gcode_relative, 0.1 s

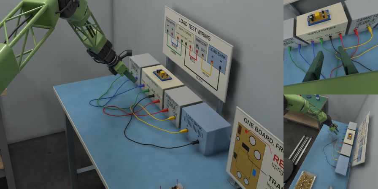R 1170 116 159, 54 -38 -75, -57 -82 1, 45. Base. Camera -228 -719 1015, 75 42 -50, 50 -87 2

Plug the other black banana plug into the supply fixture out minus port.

M2
